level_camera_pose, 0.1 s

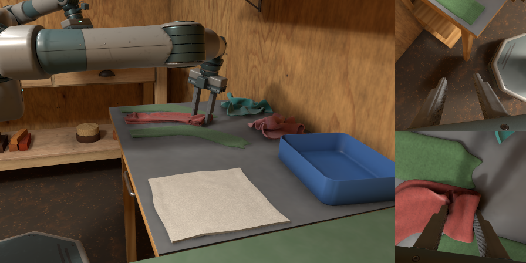R 24 383 1153, -13 99 9, 82 16 -55, 47. L -448 233 1442, 31 94 -15, -42 0 -91, 48. Base. Camera 1203, 1 35 94, 100 -3 0
R506596538487599509582516445047 L388558611531594485458500409048 B500500500

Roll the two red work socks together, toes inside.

R507596538486599509582517445047 L388558610
